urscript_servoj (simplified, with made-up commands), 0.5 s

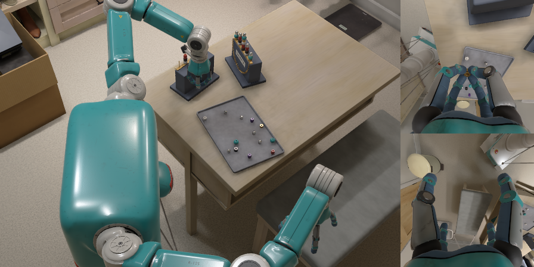R joints 98 46 -71 76 -78 99 142, 528 -178 301, 0 0 -100, 0 100 0, 126, tips 0 -73 123, 72 0 123, 0 72 123, -72 0 123. L joints 58 118 -71 127 -77 68 102, 287 490 177, 1 -1 -100, 19 98 -1, 9, tips 0 11 123, 11 0 123, 0 -11 123, -11 0 123. Torso joints 448. Base. Camera 173 -791 1514, 6 61 -79, 100 -8 1
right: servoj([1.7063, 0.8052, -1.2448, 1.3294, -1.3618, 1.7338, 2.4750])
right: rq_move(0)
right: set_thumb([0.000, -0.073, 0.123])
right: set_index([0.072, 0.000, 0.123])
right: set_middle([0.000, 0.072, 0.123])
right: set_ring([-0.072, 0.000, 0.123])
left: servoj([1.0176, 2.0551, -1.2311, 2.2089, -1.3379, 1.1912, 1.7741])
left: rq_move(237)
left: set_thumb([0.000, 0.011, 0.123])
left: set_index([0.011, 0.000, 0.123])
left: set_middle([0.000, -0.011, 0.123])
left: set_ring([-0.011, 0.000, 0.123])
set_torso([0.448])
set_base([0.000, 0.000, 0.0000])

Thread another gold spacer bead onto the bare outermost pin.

right: servoj([1.7098, 0.8048, -1.2438, 1.3261, -1.3608, 1.7368, 2.4737])
left: servoj([1.0505, 2.2651, -1.4015, 1.9945, -1.1893, 1.1877, 1.3779])
left: rq_move(255)
left: set_thumb([0.000, 0.006, 0.120])
left: set_index([0.003, 0.000, 0.119])
left: set_middle([0.000, -0.003, 0.119])
left: set_ring([-0.003, 0.001, 0.119])
set_torso([0.446])
set_base([0.000, 0.000, -0.0003])
